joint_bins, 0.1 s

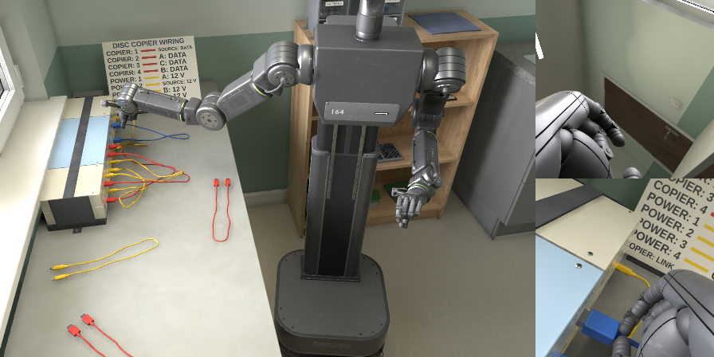R joints -22 39 108 54 -18 -68 74, -170 -790 878, 7 -27 -96, -98 -22 -1, 0, tips 14 31 90, 16 44 91, 6 38 53, -8 35 47, -18 35 43. L joints -44 7 -5 128 -54 23 42, 335 105 933, 82 -27 -50, -37 40 -84, 13, tips 14 -22 91, 14 -57 91, 5 -37 62, -9 -34 56, -18 -33 50. Torso joints 785. Base. Camera 1250 -181 1783, -79 -5 -62, -7 100 1

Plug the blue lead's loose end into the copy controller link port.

128 130 128 125 128 129 129 1 128 128 128 128 128 128 128 128 128 128 128 128 128 128 128 128 128 128 128 128 128 128 42 128 128 128 128 128 128 128 128 128 128 128 128 128 128 128 128 128 128 128
